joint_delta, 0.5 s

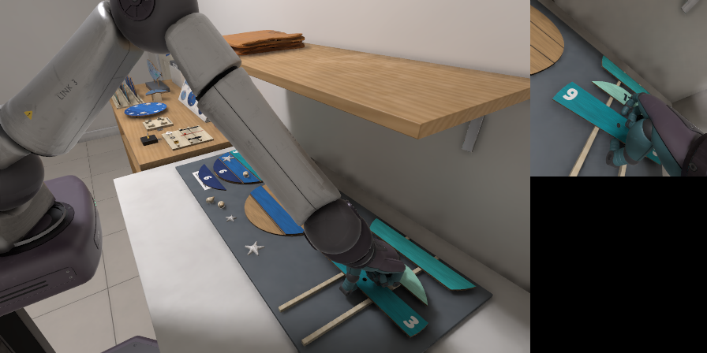R joints 26 54 -18 88 -95 -33 75, 566 -297 12, 0 0 -100, 100 -1 0, 31, tips 16 15 107, 16 79 108, 6 43 74, -10 40 66, -22 39 60. Torso joints 645. Base. Camera 224 -547 492, 41 75 -52, 86 -50 -4

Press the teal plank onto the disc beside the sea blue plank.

R501502502500503501496493t501505499i501495499m500500500r500500500l500499499
